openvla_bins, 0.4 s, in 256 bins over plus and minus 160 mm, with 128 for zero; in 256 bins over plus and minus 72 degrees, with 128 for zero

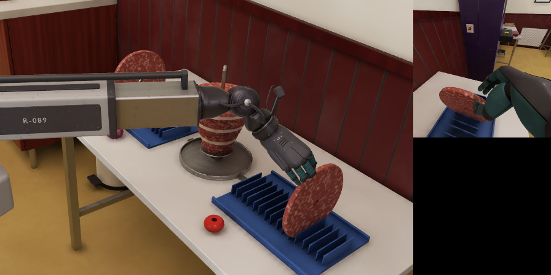R 231 69 1161, 38 53 76, 60 48 -64, 27, tips 15 26 122, 21 68 123, 4 69 123, -12 69 119, -27 71 108. Base. Camera 886, 7 -85 -52

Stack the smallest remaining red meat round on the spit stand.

133 131 128 126 127 127 76 128 128 128 128 128 128 128 128 128 128 128 128 128 128 128 128 128 128
